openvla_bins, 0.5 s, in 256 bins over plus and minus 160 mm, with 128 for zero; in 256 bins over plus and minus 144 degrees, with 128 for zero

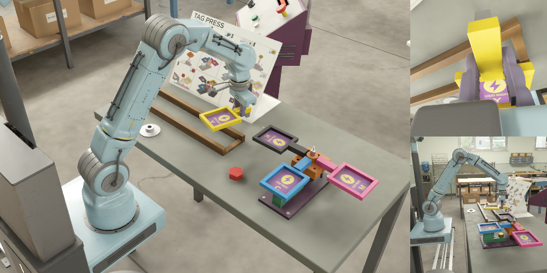R 111 -95 1495, 1 78 63, 49 54 -68, 23. Base. Camera 952, 0 -79 -62

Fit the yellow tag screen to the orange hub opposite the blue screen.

165 121 84 128 153 148 47 128 128 128
